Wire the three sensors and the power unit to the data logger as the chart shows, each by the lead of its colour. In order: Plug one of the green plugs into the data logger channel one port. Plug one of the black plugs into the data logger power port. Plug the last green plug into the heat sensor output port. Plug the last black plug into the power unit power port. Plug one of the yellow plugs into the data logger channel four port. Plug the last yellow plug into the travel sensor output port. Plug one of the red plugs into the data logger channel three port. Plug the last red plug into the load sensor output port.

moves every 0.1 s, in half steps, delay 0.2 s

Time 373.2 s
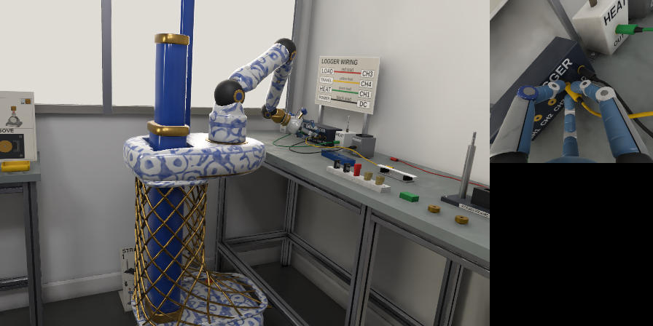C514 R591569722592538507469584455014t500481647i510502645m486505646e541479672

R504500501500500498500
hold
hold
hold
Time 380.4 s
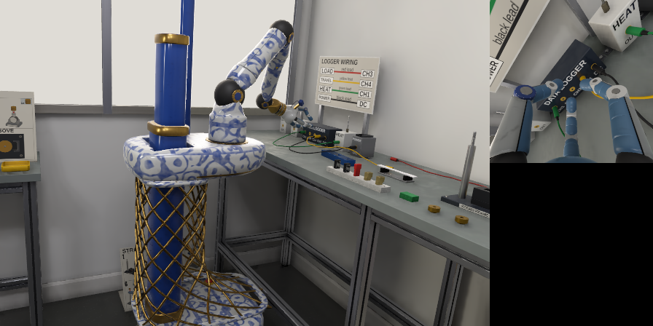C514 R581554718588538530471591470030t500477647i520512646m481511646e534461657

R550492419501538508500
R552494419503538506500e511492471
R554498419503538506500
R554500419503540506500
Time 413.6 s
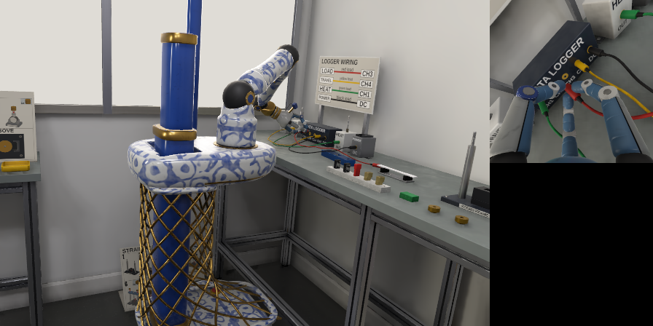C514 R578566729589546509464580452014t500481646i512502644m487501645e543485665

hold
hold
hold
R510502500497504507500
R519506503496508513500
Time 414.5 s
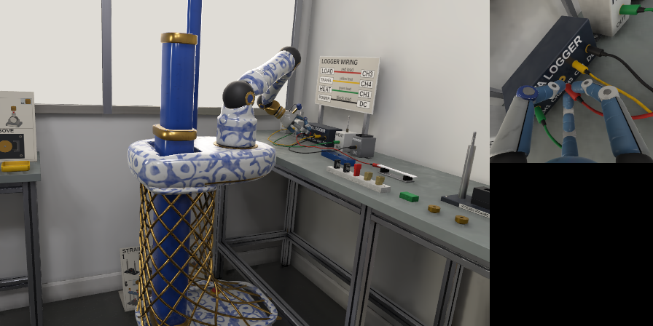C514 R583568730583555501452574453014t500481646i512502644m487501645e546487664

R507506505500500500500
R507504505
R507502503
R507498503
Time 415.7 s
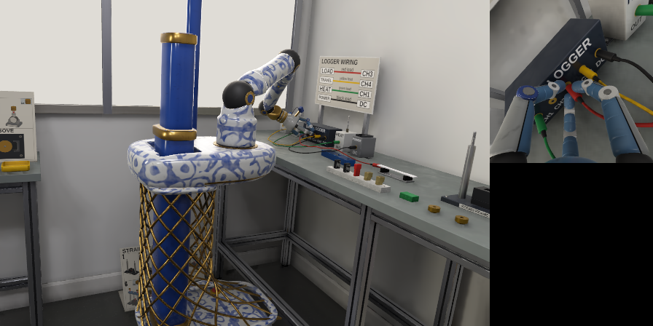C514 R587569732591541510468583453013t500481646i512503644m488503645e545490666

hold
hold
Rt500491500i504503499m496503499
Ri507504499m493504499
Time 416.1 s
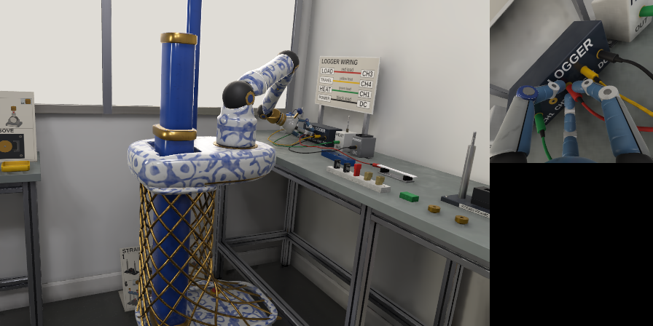C514 R587569732592536513473585454014t500481646i512503644m488504645e544490667

Rt500490500m493504499
Rt500486502i507504499m493504499
Rt500481502i506504500m493503500
Rt500478504i504502501m496502501
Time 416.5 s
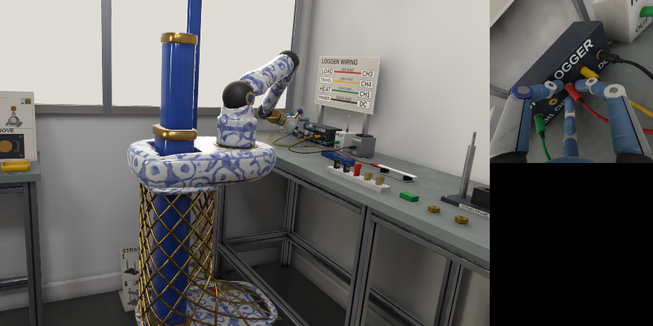C514 R587569731592536513473585454026t500477644i518507643m481508644e544490667

Rt500478504i501501501m499501501
Rt500482505
Rt500487505
Rt500492505
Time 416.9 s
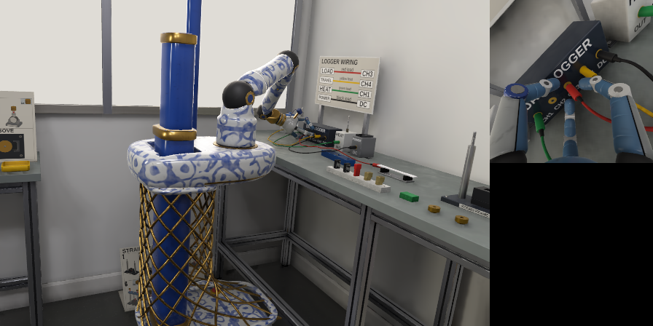C514 R586569731592536513473585454035t500471645i522509644m478510644e544490667

Rt500496505
Rt500496505
R510502500498500500500t500501500i501504503m500503502
R505510493498492500500t500506499i496502503m505500502
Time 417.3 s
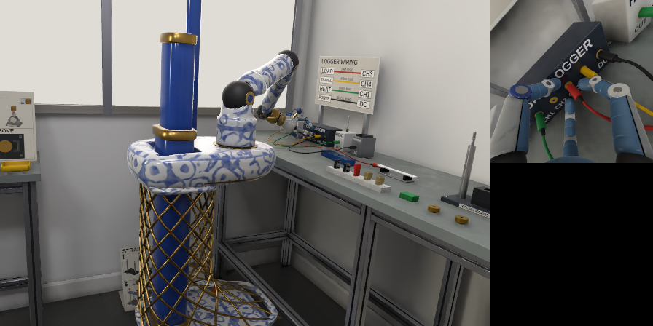C514 R586568731593535513474585455032t500474647i521509644m478509644e544490667

R502516487500484500500t500511499i492499502m508498502
R498510488500478500500t500512500i490496501m509496501
R499504494500478500500t500503500i497500500m503499500
R502504498t500507497i489495495m510494495
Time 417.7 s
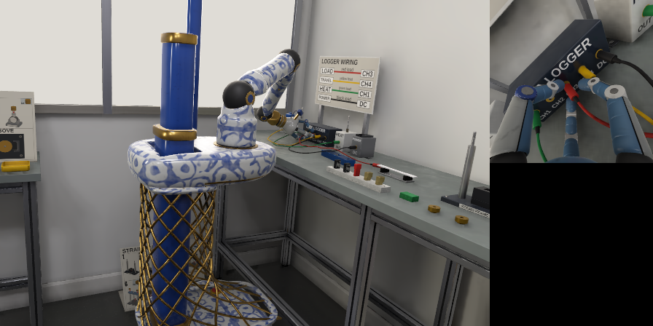C514 R586570730591535522479585452020t500484647i517508647m484509647e546488664

Rt500516491i479489487m521488487
R500502500502498500500t500525485i471485479m530482477
Rt500525485i473486479m530483477
hold
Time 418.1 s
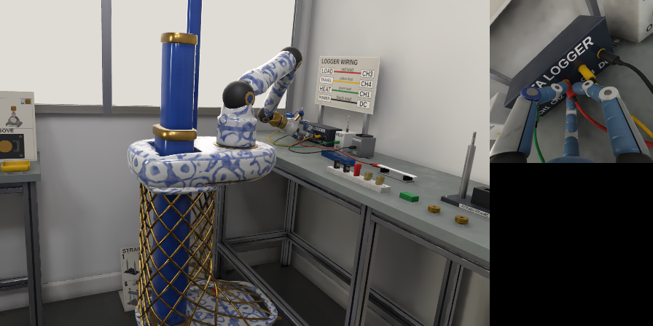C514 R586570730590534528483585451009t500486645i510504644m488507645e546487663

hold
R502500502
R505500503
R509500504
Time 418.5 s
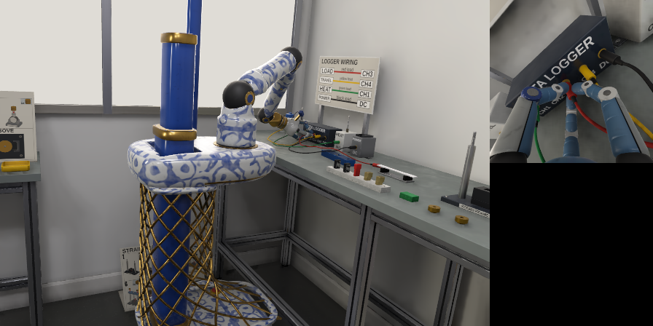C514 R586570730590534528483586451008t500487645i509504643m489507645e546487663

R511500506
R514502508
R514502510
R518500507
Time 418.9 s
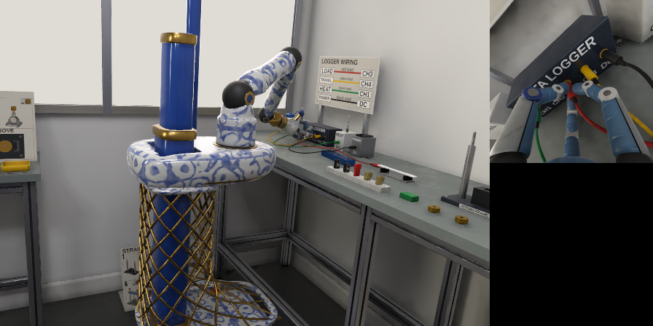C514 R587570731590534528483586451008t500488645i509505643m489508645e546487663

R521498504i474485480m528480476
R519504504
R513508506m528481477
R513506506
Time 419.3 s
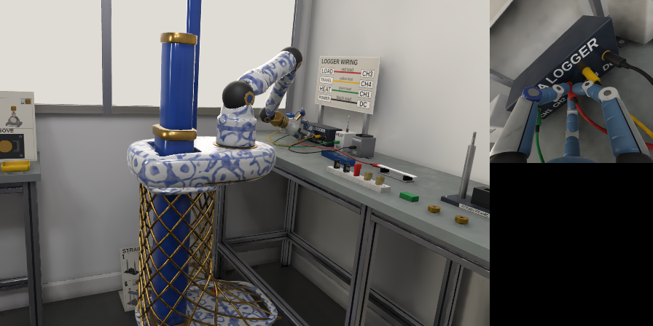C514 R588570731590534528483585451008t500489645i510505643m489508645e547487663

R513504506
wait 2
R506502501e507504497
R499502496
R497502496
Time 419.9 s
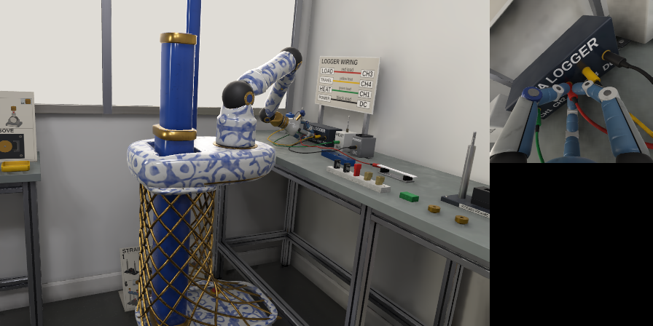C514 R588570731590534528483586451008t500488645i510504643m489508645e547487663

R500502498
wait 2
Rt500512493i485493491m516490490
Rt500501500i499500500m501500500
Rt500499500i501500500m499500500
Rt500499500i501501500m499501500
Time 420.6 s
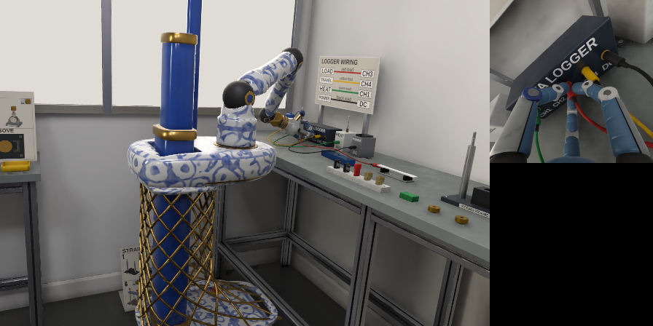C514 R587570731590534528483586451009t500487645i510504644m489508645e547487663

Rt500499499i501501499m499501499
Rt500498499i502502499m498501499
Rt500494500i506505501m494503500
Rt500492501i509507503
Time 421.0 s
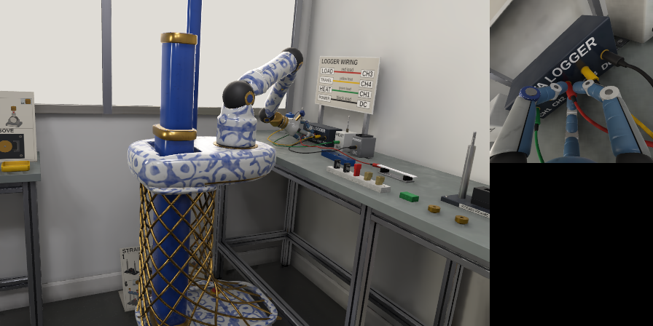C514 R587570731590534528483585451014t500484645i512505643m487509645e547487663

Rt500494501i510509504m495502501
Ri510509504
Ri510510504
Ri510510503
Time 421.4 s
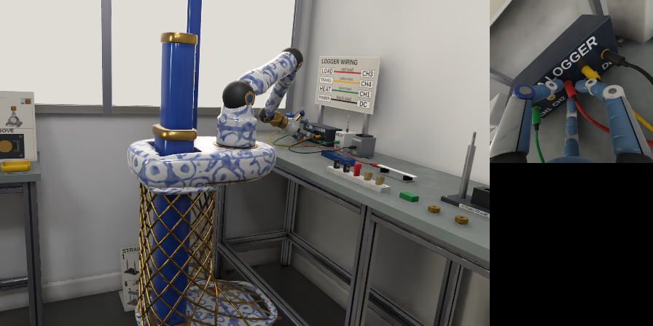C514 R587570731590534528483585451026t500477646i517508645m481512646e547488663

R502500498i510510503
R502496498
R496488499i509509503
R487478498i509509503
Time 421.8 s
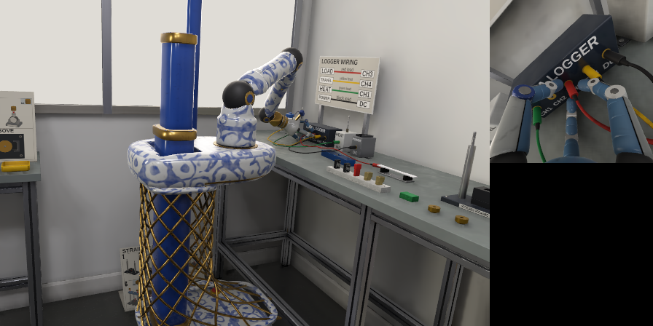C514 R587570731590534528483585451029t500477646i519511646m481512646e547487663

R476466501502500502500i508506502
R466456502507500503500i504503501
R459452500513500506500i496495499
R460452495520502510500i493493498
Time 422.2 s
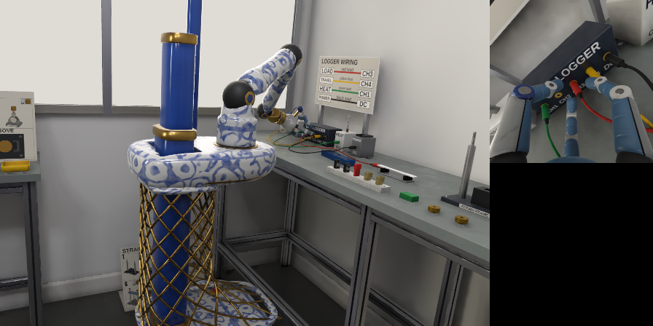C514 R582563731589535529482586453037t500477646i528519649m481512646e545482661

R471458487523506514500i493493498
R485466474523512514500
R504474458516520511500
R526482442508528509500
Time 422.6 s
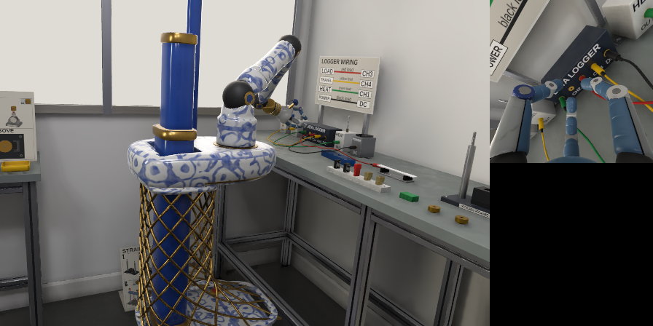C514 R576555729587537531473591468031t500477646i521512647m481512646e544474656

R538488432503534507500i499500500
R545492428503538507500
R547496426501540508500
R547498424501540508500
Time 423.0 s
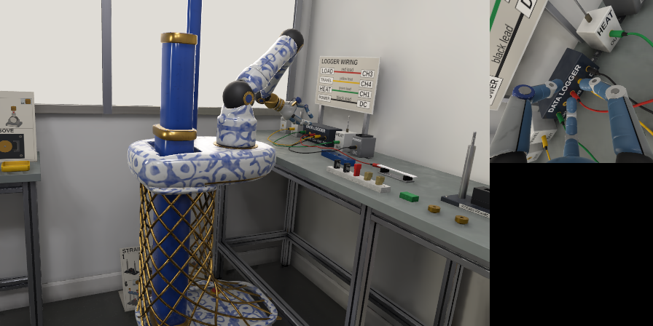C514 R582552715590542513461590480030t500477646i520512647m481512646e545470651

R547498424503538507500e521498474
R547500424503540507500
R547502424503538507500
R547504424503538506500
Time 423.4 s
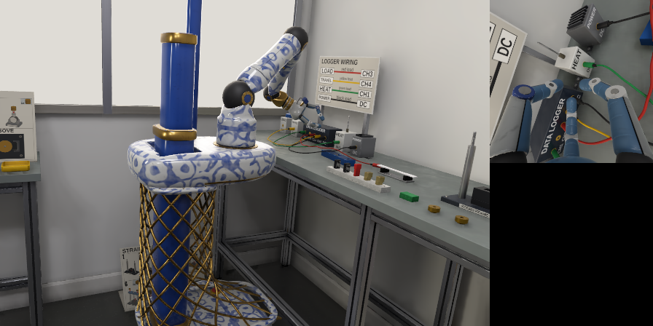C514 R592552698588547489452588495030t500477646i520512647m481512646e549469645

R547504424503538506500
R547504424505538505500
R546502422505538505500
R546502422505538505500e526504467
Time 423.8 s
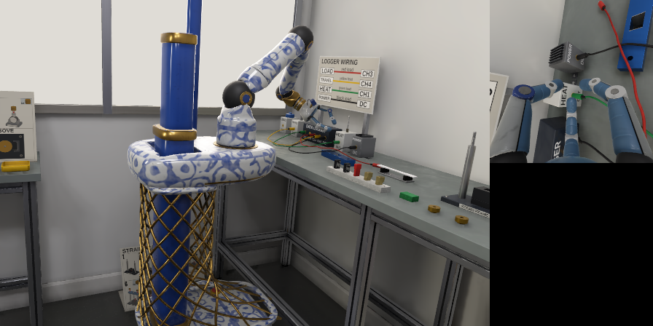C514 R601553681580551468450586511030t500477646i520512647m481512646e553468639

R546504422507538505500
R549504424507538505500
R546504422507538505500
R548504422507538503500
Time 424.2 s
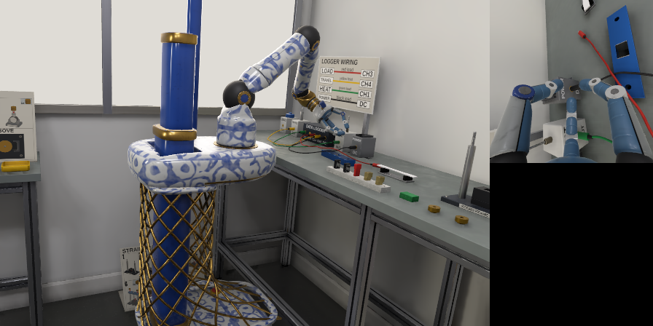C514 R611554664566556450452583529030t500477646i520512647m481512646e558469632

R546510422507536503500
R545522424509536502500e531522468
R540532431506532501500e531530472
R534540443506526501500
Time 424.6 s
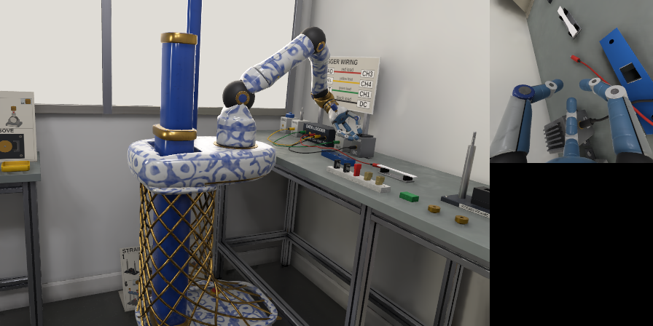C514 R620557647549561438461579546030t500477646i520512647m481512646e563472625

R525538459504520499500
R514526475502512500500
R506512491
hold
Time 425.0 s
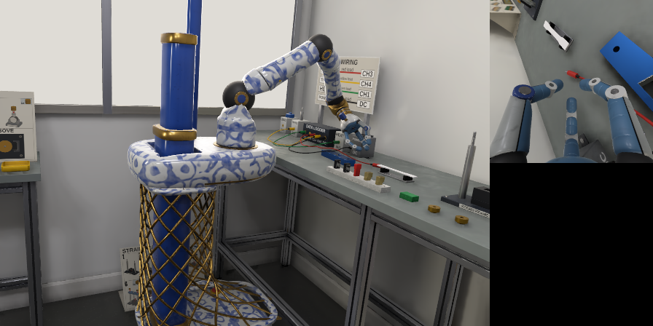C514 R625564637539563433468578554030t500477646i520512647m481512646e567477622

R502500498
hold
hold
hold
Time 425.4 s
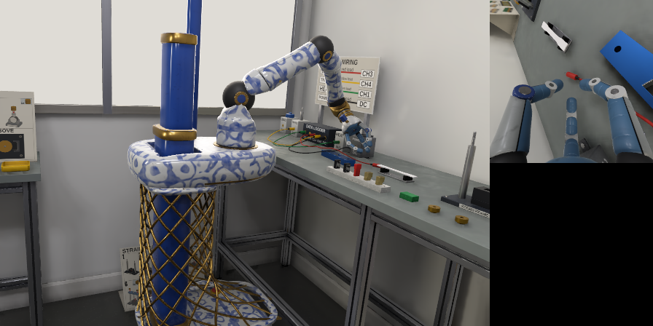C514 R625565637539563433468578554030t500477646i520512647m481512646e568478622

R508508488
R516516475
R523524463
R527528458
R527530460502500500500
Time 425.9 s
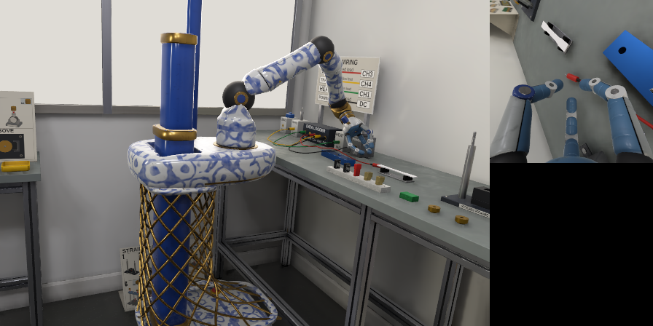C514 R628568632539563433468578554030t500477646i520512647m481512646e569479620

R524530467
R515526481
R508524490
R504518497
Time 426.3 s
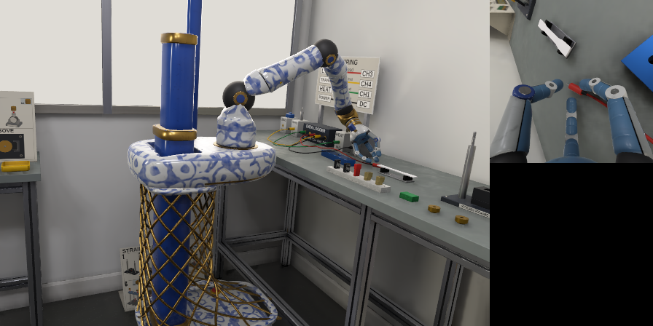C514 R633574625539563433468578555030t500477646i520512647m481512646e572482617

R500514500
Rm499501501
hold
Ri500505501m499504502
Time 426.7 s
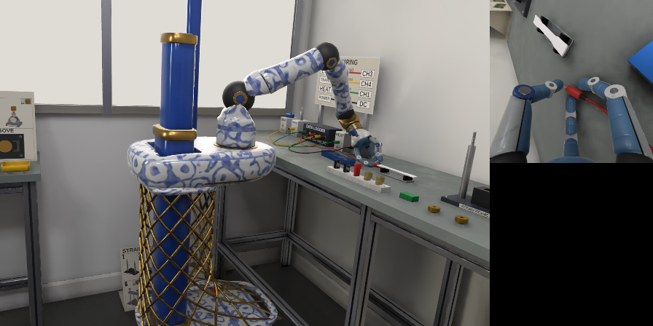C514 R633576625539563433469578555027t500477646i520508646m481508645e572484618

Ri500506501m498505502
Rt500504501i491499501m508498501
Ri487496496m516494492
Ri488497497m516495492
Ri495501499m509498494
Ri496504500m507501497
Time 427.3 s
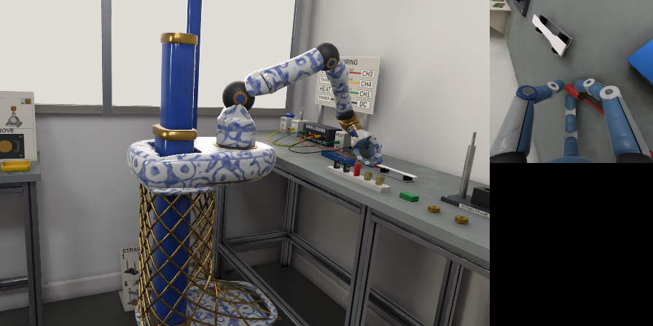C514 R633577625539563433468577555015t500481647i514504645m489504643e572484618

Rm506502498
Rm505501499
hold
hold
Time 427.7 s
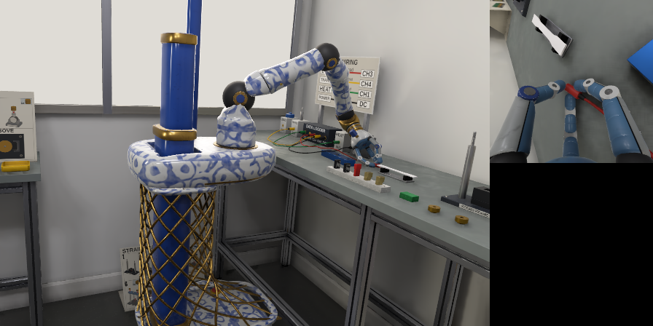C514 R633577625539563433468578555015t500481647i514505646m489504643e572484618

Rm507499497
Rm509498495
Rm511497494
hold
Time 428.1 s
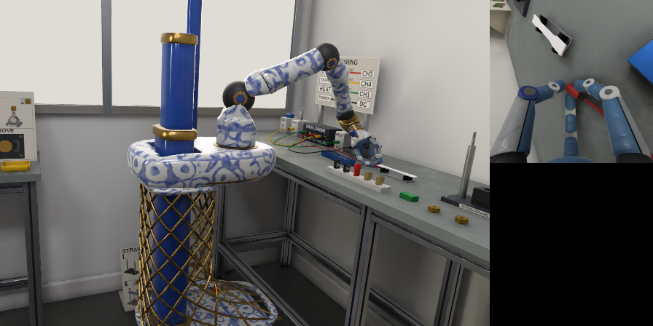C514 R633577625539563433468578555015t500481647i514505646m489504643e572484618

Ri489497498m510497498
Ri484494491m515495491
Rm515496491
Rm515498490
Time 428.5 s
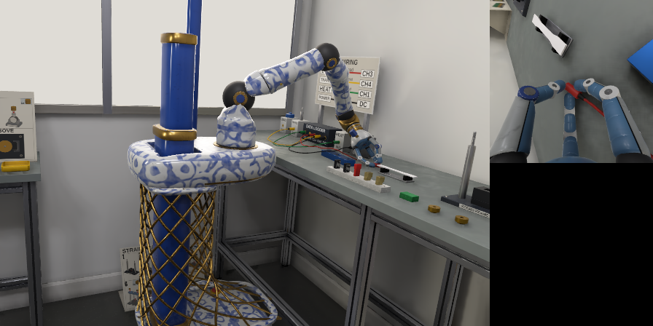C514 R633577625539563433468578555014t500481647i514504647m490501643e572484618

Ri485498492m515501491
Ri485498493m514501492
Rt500500499
hold
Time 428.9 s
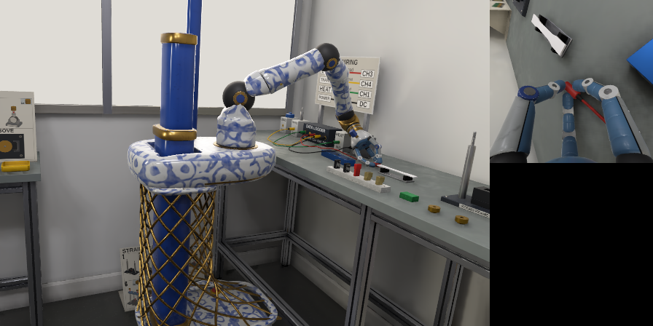C514 R633577625539563433468577555013t500481647i514503645m490499642e572484618

hold
hold
R500490500
R500478500
R498458500
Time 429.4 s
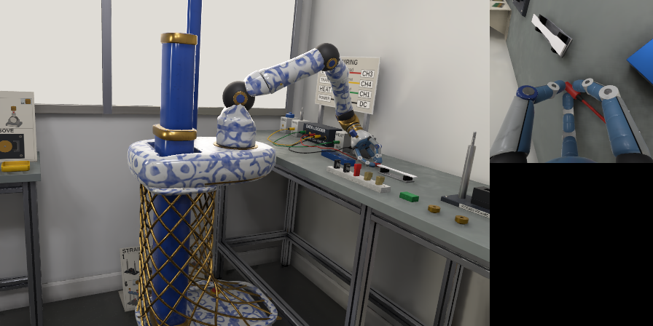C514 R633577625539563433468577555013t500481646i514503645m490500642e572484617

R498440502e485468487
R497422505
R496412509
R494416509
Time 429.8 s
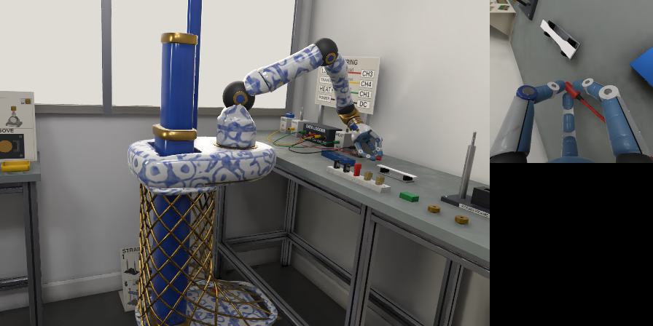C514 R633567625539563433468577555013t500481646i514503645m490500642e569477615

R494428509
R497458505
hold
R502498502
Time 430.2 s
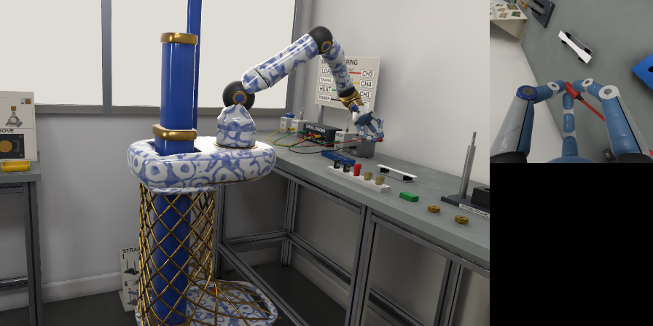C514 R632551627539563433468577555013t500481646i514503645m490500642e563469614

hold
hold
hold
B500501500
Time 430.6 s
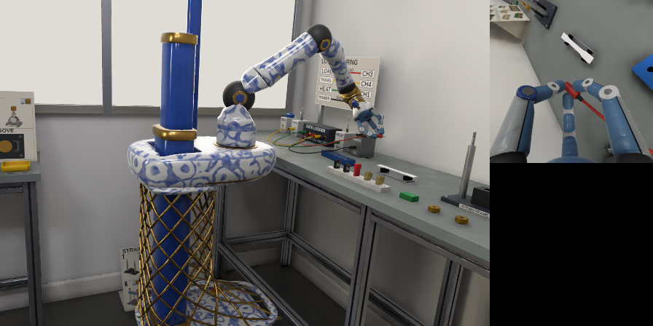C514 R632550627539563433468577555013t500481646i514503645m490500642e563469615

B499507500
B497517500
B496527500
B495535500
B495541501
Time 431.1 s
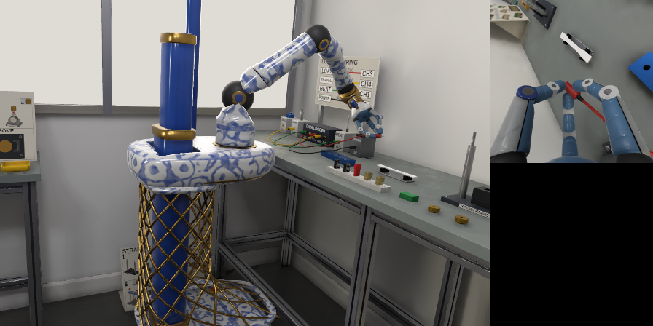C514 R629550631539563433468577555013t500481646i514503645m490500642e559469620

B494545501
B493546500
B493545500
B494542500
